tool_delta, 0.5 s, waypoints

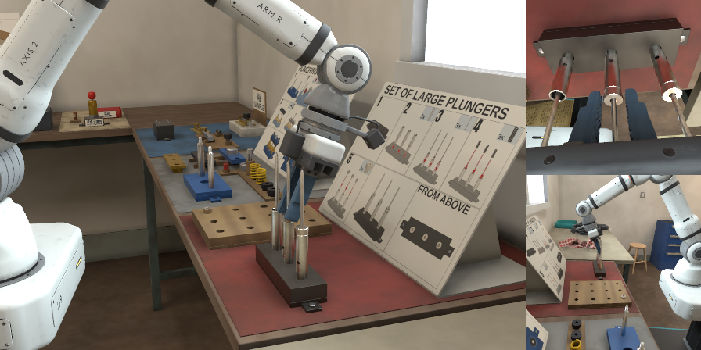R 36 282 844, -36 93 -11, 29 0 -96, 24. Camera 392, 0 26 97, 100 2 0

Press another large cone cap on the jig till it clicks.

R490500491500500500500
